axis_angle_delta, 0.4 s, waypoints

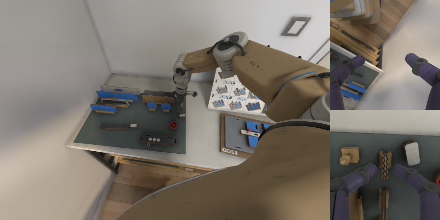R 459 -370 39, 0 0 -100, -79 61 0, 24, tips 0 -21 146, 0 20 147. L 180 297 503, 0 1 -100, 4 100 1, 60, tips 0 39 146, 0 -38 146. Base. Head -31 52. Camera 81 -40 650, 53 -32 -78, -52 -85 0

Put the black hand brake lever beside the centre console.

right position: 0.0 0.0 0.0; gripper: 1.2; thumb: 0.0 0.6 0.0; index: 0.0 -0.5 0.0
left position: 0.0 0.0 0.0; gripper: 6.0; thumb: 0.0 0.0 0.0; index: 0.0 0.0 0.0
base: 0.0 0.0 0.0
